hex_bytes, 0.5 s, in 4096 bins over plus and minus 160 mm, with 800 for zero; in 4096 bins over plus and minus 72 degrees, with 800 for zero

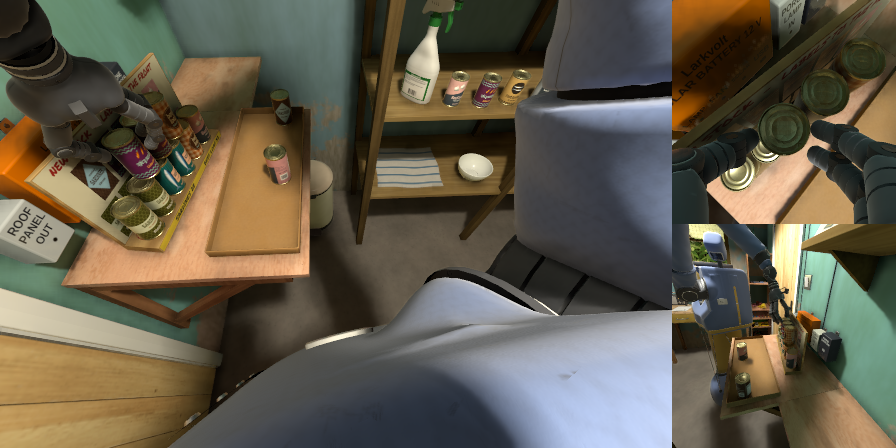R -382 309 368, -26 91 33, 76 -1 65, 53, tips 0 -38 177, 15 38 178, -15 37 178. Base. Camera 500, 0 84 54, 100 0 0

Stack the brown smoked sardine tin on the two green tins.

8A09765F27CB80087CA56800800800800800800800800800800800800
